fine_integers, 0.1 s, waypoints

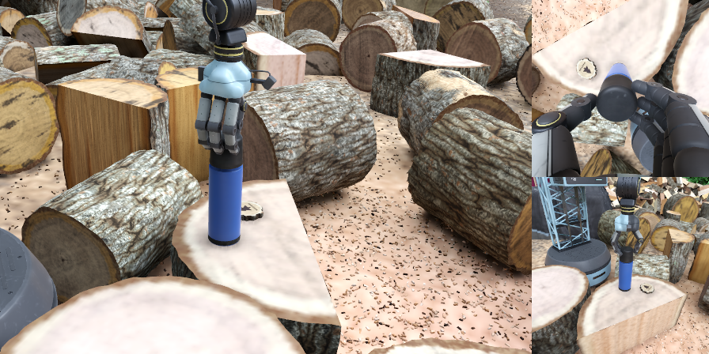R 682 -109 559, 0 0 -100, -73 -68 0, 66, tips 0 -51 175, 30 26 177, 0 38 177, -30 27 177. Camera 187 -1150 1026, 45 78 -43, 88 -47 6
68183,-10930,55938,28786,-12563,30,6591,0,-5100,17508,3034,2644,17700,0,3822,17698,-3034,2677,17707

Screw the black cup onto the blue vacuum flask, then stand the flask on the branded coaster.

67482,-10847,53995,25729,-17843,-218,5181,0,-2086,16955,3034,1332,17391,0,2076,17409,-3034,1380,17396
